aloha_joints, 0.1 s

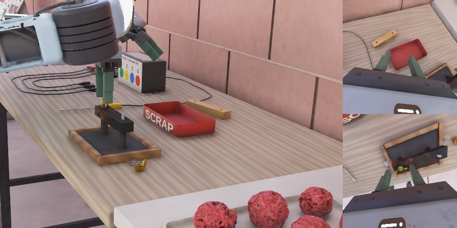R joints 133 14 -87 101 -78 93 75, 440 1 108, 0 0 -100, 22 -98 0, 50. L joints 108 47 -56 118 -120 85 46, 581 187 172, 67 -21 -71, -30 -96 0, 50. Torso joints 351. Base. Camera 387 -1215 415, 16 95 -28, 99 -16 4
[1.887, 0.820, -0.976, 2.066, -2.099, 1.491, 0.799, 0.45, 2.320, 0.246, -1.524, 1.759, -1.355, 1.624, 1.302, 0.45, 0.351, 0.000, 0.000, 0.000]

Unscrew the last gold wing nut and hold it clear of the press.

[1.888, 0.820, -0.975, 2.066, -2.097, 1.491, 0.798, 0.45, 2.312, 0.249, -1.546, 1.770, -1.368, 1.602, 1.306, 0.45, 0.351, 0.000, 0.000, 0.000]
